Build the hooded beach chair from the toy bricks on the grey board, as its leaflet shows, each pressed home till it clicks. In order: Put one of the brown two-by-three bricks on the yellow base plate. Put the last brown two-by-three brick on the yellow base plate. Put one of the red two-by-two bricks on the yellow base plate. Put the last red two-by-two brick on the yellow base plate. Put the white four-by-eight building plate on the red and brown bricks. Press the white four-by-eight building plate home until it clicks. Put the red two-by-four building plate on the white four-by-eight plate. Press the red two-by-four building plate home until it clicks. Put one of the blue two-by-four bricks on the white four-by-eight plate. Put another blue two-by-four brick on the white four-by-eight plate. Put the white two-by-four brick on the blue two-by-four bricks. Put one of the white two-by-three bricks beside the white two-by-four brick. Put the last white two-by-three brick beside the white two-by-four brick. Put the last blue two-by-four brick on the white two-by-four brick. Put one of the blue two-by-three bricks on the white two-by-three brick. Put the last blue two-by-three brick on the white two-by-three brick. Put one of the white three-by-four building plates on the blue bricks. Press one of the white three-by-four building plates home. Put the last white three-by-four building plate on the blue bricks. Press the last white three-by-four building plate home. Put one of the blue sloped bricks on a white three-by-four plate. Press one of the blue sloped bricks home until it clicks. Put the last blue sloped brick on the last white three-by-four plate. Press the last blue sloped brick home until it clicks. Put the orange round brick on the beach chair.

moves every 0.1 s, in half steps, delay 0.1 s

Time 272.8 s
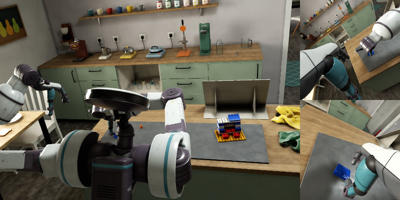C525 R415726627500600500567500574034t523521637i523595639m509554593e507658577 L356643571500600500471500404119t521514652i530370654m506370654e277659492

R500538526
R499540520
R500534511502502499500e494536502
R502530504e501548502
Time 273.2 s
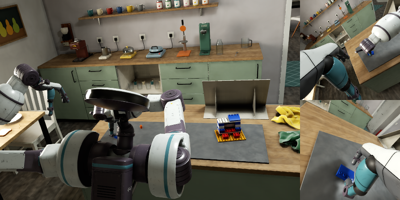C525 R415733631500600500567500574034t523521637i523595639m509554593e506663577 L356643572500600500471500404119t521514652i530370654m506370654e277659492

R500528500e504544500
R502522499
R500516500t501502497i501498497
R500512500t500503499i500498500m500500499
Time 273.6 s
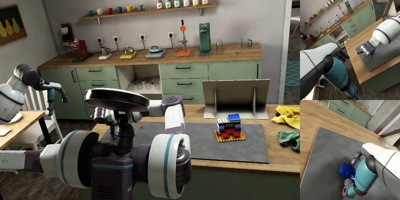C525 R416738631500600500568500573033t523521637i524595639m509554593e506670577 L356643572500600500471500404119t521514652i530370654m506370654e277659492

R500508500t501506498i501495499m500500497
R500504500t500502498i500498498m499500500
Rt501503498i501497497m500500501
Ri501498498
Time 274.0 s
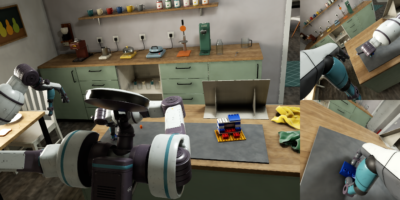C525 R415739631500600501568499573027t524525634i524591637m508554592e506670577 L356643571500600500471500404119t521514652i530370654m506370654e277659492

Rt500499501i500501500
Rt500506500i501494499m500500498
Rt501513497i502487496m500499496
Rt501516496i502484495
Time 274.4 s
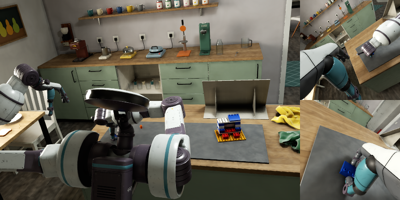C525 R415739631500600501568499573024t524528634i525589636m509554591e506670577 L356643571500600500471500404119t521514652i530370654m506370654e277659492

Rt501514496i502486495m500500496
Rt501516495i502484494m500500496
R500496500t501515495m500500496
R500484500t501514495i502485494m500500496
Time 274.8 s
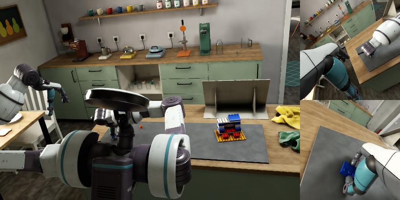C525 R415739631500600501568499574023t524528634i525590636m509554586e506670577 L356643572500600500471500404119t521514652i530370654m506370654e277659492

R503470501t501513496i502486495m500500496
R510452498500504500500t501512496i502487495m500500496
R523438497500510500500m500500497
R549434493498518501500t501511496m500501497
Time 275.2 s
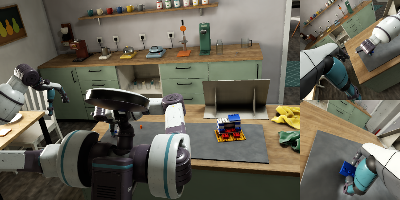C525 R418730631500600501571499571023t524528634i525590636m509554581e508665577 L356643572500600500471500404119t521514652i530370654m506370654e277659492

R573436489498528501500i502488495e546452492
R598450486498538501500m500502499e562448488
R614464484499542498500t500510497e566426482 Le500500500
R622478482497546499500e564400472
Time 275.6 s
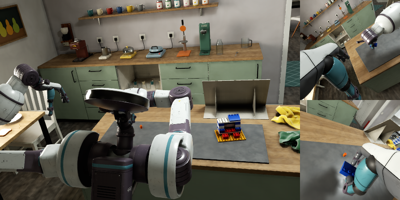C525 R438719628500600501586500551024t525528634i525589636m509556579e521653574 L356643572500600500471500404119t521514652i530370654m506370654e277659492

R621476485497550499500e552378464
R622482482497554499500e542384459
R622480482497556499500e538396456
R625480484497558499500e544424458
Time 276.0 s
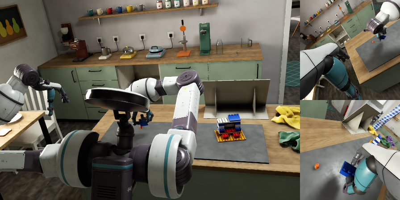C525 R464714624500600501599500514025t525528634i525589636m509556579e532629566 L356643571500600500471500404119t521514652i530370654m506370654e277658492

R626480485496560500500e557466466
R623482484496560500500e570494469
R623484484497558499500e562484466
R621484485497558499500e547464461
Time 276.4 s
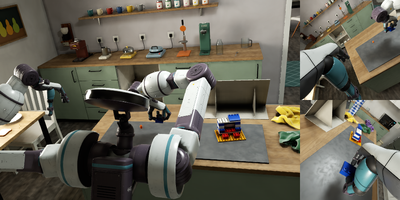C525 R491710621500600501595501470025t525528634i525589636m509556579e546623558 L357643572500600500471500404119t521514652i530370654m506370654e277659492

R619482484497560499500e551476462
R621482483497560499500e563498464
R623484484497560499500e567506462
R626484485498558501500e566508460
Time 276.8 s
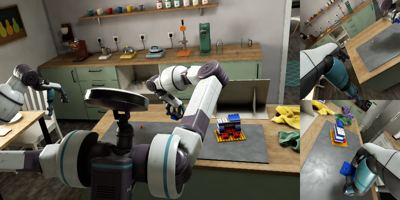C525 R517706617500600501573500431025t525528634i525589636m509556579e559620549 L356643571500600500471500404119t521514652i530370654m506370654e277658491

R625484484498558501500e564508456
R624484482499556498500e560508456
R624482482499552498500e556510458
R622482482500550500500e554510457
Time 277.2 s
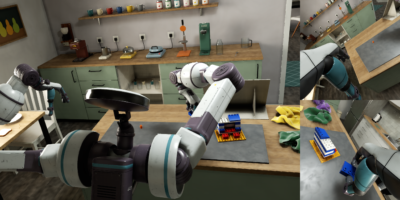C525 R541703614500600500543500410025t525528634i525589636m509556579e570622542 L356643572500600500471500404119t521514652i530370654m506370654e277658492

R622484482498548501500e548512459
R614492484497540499500e540516466
R604502486499534498500e534514471
R582516488499526498500
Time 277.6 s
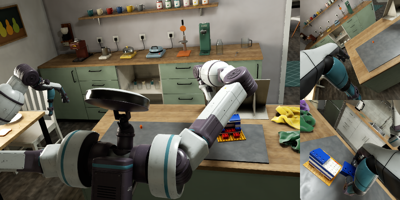C525 R569700610500600500507500400025t525528634i525589636m509556579e582625531 L356643571500600500471500404119t521514652i530370654m506370654e277659492

R560528493499520498500
R531534496499512498500
R511530500502506499500
R502516499502502499500
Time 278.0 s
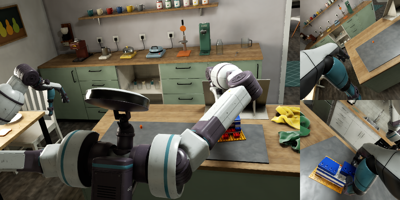C525 R578706609500600500497500400025t525528634i525589636m509556579e585629530 L356643572500600500471500404119t521514652i530370654m506370654e277659492

R500504500
hold
hold
R498502501497500499500
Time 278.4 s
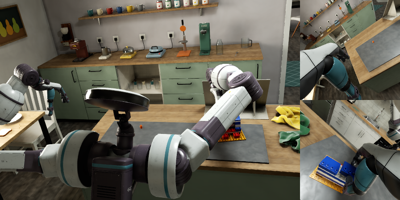C525 R578707609500600500496500400025t525528634i525589636m509556579e586630530 L356643571500600500471500404119t521514652i530370654m506370654e277658492

R498502501492500497500
R498504501490498497500
R499504503490498497500
R501510502
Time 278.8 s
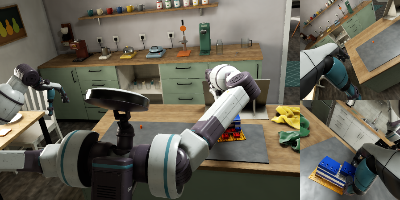C525 R578708609502600494497494400025t525528634i525589636m509556579e583631533 L356643572500600500471500404119t521514652i530370654m506370654e277658492

R500516500497500499500
R501518497497500499500
R502518499
R503516501
